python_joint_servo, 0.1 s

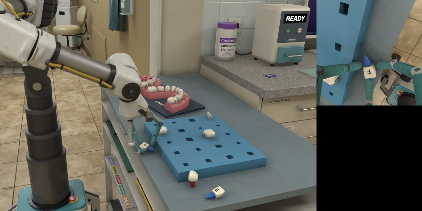R joints 78 111 -106 118 -84 44 9, 319 -429 20, 29 24 -93, -95 20 -24, 36, tips 0 -25 199, 21 12 199, -21 12 199. Torso joints 360. Base. Camera 66 -1328 527, 29 88 -37, 95 -31 2
arm.servo_j([1.362, 1.933, -1.845, 2.055, -1.468, 0.776, 0.161])
arm.gripper.move(0.036)
arm.move_thumb(0.000, -0.025, 0.199)
arm.move_index(0.021, 0.012, 0.199)
arm.move_middle(-0.021, 0.012, 0.199)
torso.move(0.360)
base.move(0.000, 0.000, 0.000)

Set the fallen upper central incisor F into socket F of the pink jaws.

arm.servo_j([1.363, 1.937, -1.841, 2.056, -1.465, 0.781, 0.158])
arm.gripper.move(0.037)
arm.move_index(0.022, 0.013, 0.199)
